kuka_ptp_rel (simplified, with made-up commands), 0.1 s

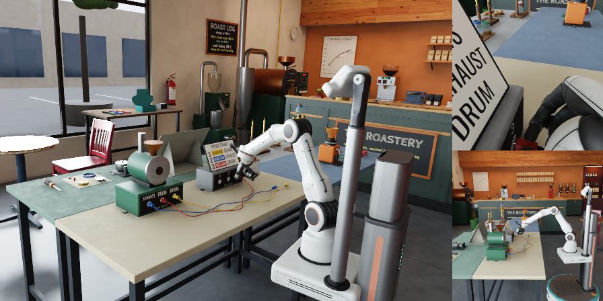R joints 26 27 95 -69 37 120, 697 -404 41, 53 -8 -84, -17 -99 -1, 0, tips 24 53 154, 26 82 156, 9 64 89, -14 61 80, -31 60 72. Torso joints 347. Base. Camera -329 1309 691, 53 -81 -24, -83 -56 4

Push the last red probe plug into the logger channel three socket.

PTP_REL {A1 -0.13, A2 0.36, A3 -0.57, A4 0.19, A5 0.24, A6 -0.29}
SET_thumb({thumb_x 0.4, thumb_y 2.7, thumb_z -2.1})
SET_index({index_x 0.6, index_y -2.8, index_z -2.3})
